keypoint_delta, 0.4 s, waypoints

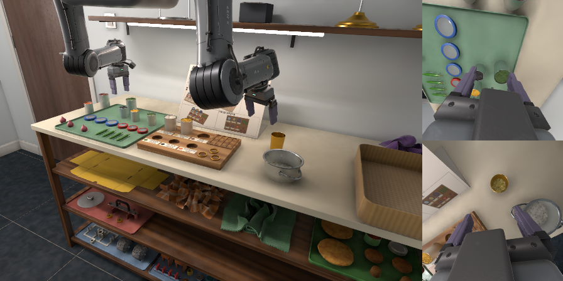R 201 330 910, 25 94 23, 66 0 -75, 94. L -455 359 1315, 0 100 -1, 50 0 87, 70. Base. Camera 1289, 1 43 90, 100 -3 0

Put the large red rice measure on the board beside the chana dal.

R500500500 L370517599471499512527500491
